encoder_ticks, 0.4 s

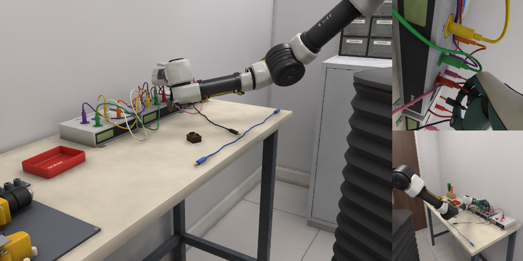R joints 21 38 54 -41 -76 21, 342 -725 96, -70 -62 -36, 66 -75 3, 1, tips 17 35 107, 18 55 109, 7 46 62, -10 43 56, -22 42 51. Torso joints 362. Base. Camera 871 495 390, -43 -84 -33, -89 46 -1
2286,2477,2663,1585,1182,2289,1,17,35,107,18,55,109,7,46,62,-10,43,56,-22,42,51,362,0,0,2048

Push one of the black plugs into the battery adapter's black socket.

2356,2457,2564,1558,1167,2317,0,18,43,103,21,47,105,7,46,62,-11,43,56,-22,42,51,362,0,0,2048
